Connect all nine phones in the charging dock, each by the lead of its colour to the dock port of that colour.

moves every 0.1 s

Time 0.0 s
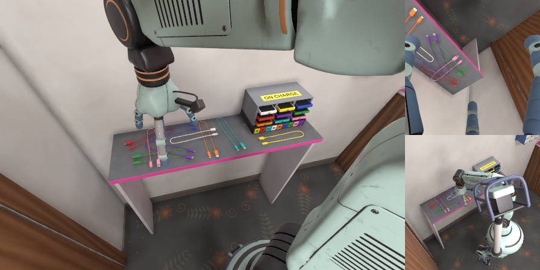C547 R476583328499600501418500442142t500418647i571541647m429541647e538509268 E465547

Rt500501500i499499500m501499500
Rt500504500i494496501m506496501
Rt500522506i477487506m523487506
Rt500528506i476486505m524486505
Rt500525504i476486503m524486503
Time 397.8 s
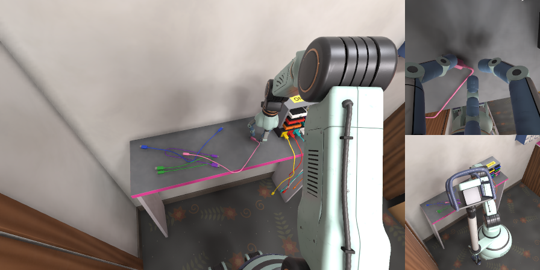C550 R564661384500600500584500446029t500468647i515509647m485509646e554542319 E485550

R500500498
R500499496
R500499496
R500501498
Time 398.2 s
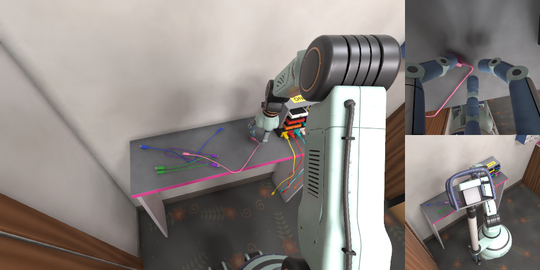C550 R564660383500600500584500446029t500468647i515509647m485509646e554541318 E485550

R499503499
R499503499
R499502499
R499502498
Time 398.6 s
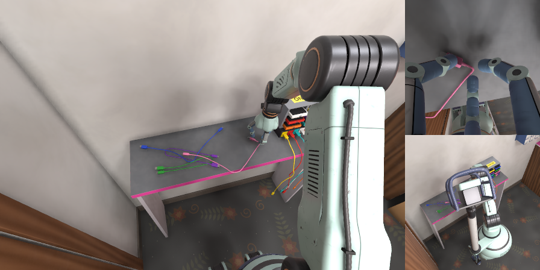C550 R563661382500600500584500446029t500468647i515509647m485509646e554542318 E485550

R499502498
R499501498
R498501498
R498501498
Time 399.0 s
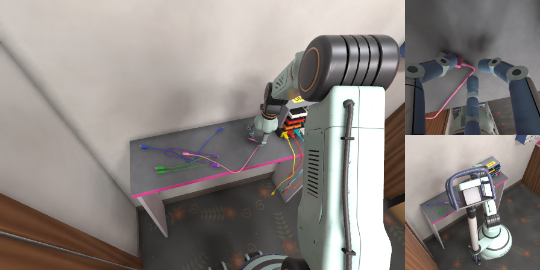C550 R563662381500600500584500446029t500468647i515509647m485509646e554541318 E485550

R499502498
R500502498
hold
hold
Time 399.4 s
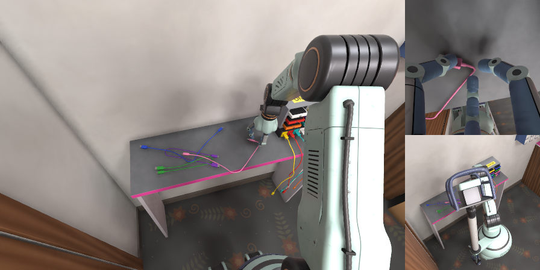C550 R563663381500600500584500446029t500468647i515509647m485509646e554541318 E485550

hold
R500498502
R501496503
R503496504500495500500
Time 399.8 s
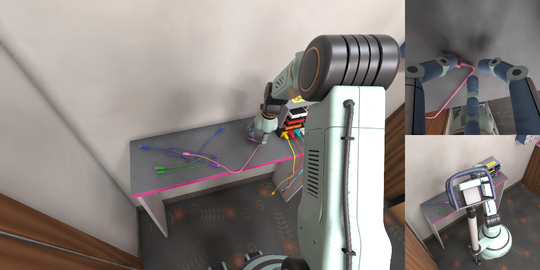C550 R563661382500600500585500447029t500468647i515509647m485509646e554541318 E485550

R505498504500491500500
R506499504500489500500
R505499504500489500500
R503499502500493500500
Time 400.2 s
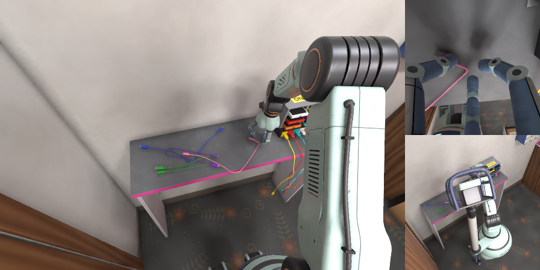C550 R565661383500600500592500461029t500468647i515509647m485509646e555542318 E485550

hold
R500500500
hold
hold
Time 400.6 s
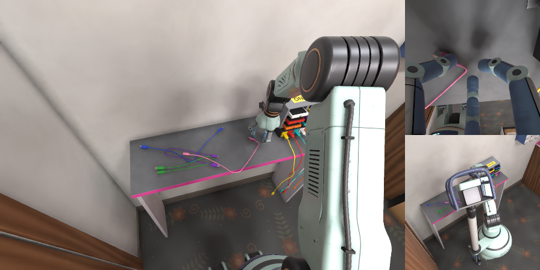C550 R565661383500600500592500461029t500468647i515509647m485509646e555542318 E485550

hold
hold
hold
hold
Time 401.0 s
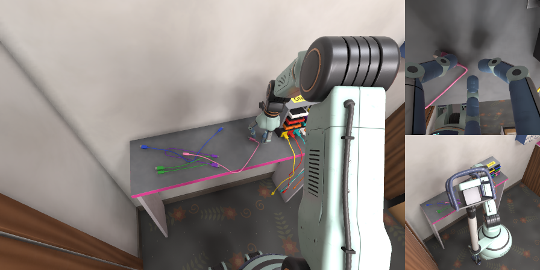C550 R565661383500600500592500461029t500468647i515509647m485509646e555542318 E485550

hold
hold
hold
hold
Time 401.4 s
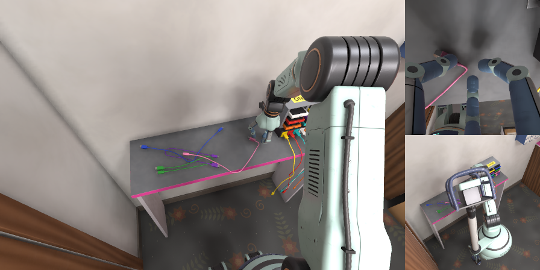C550 R565661383500600500592500461029t500468647i515509647m485509646e555542318 E485550

hold
hold
R499501499
hold
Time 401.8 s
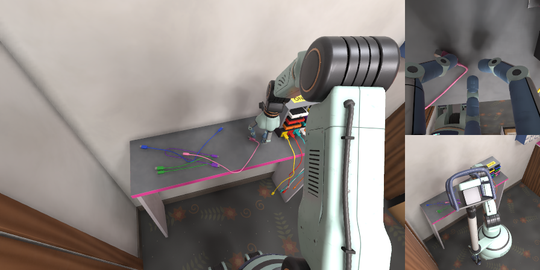C550 R565661383500600500592500461029t500468647i515509647m485509646e555542318 E485550

R499501498
R499500497
R498500496
R498500497
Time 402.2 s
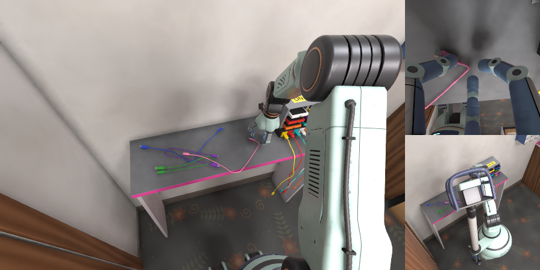C550 R564661382500600500592500461029t500468647i515509647m485509646e555541318 E485550

R499500497
R499500497
hold
hold
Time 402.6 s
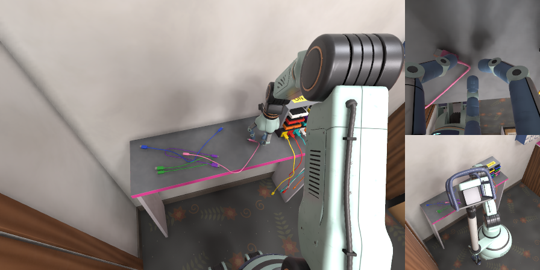C550 R564661381500600500592500461029t500468647i515509647m485509646e554541317 E485550

hold
hold
R500500499
hold
